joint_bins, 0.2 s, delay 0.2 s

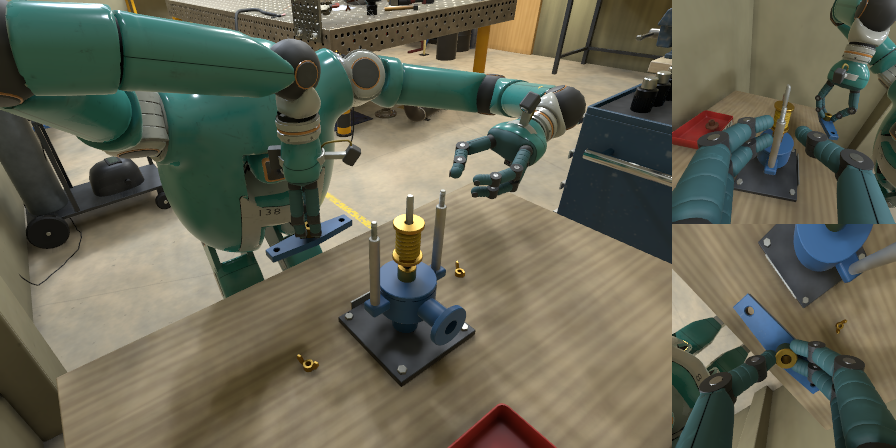R joints 145 59 -94 128 -63 74 -53, 346 -63 175, -1 0 -100, 82 -57 -1, 13, tips 0 -16 145, 12 15 147, -12 15 146. L joints 54 76 -16 108 -33 56 -147, 480 142 239, 4 -98 -19, -99 -7 15, 24, tips 0 21 146, 12 -20 147, -12 -20 147. Torso joints 382. Base. Camera 822 -314 536, -70 44 -56, 57 82 -6

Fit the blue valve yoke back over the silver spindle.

138 120 135 97 142 149 115 0 128 128 128 128 128 128 128 128 128 171 133 90 135 88 150 206 48 128 128 128 128 128 128 128 128 128 128 128 128 128
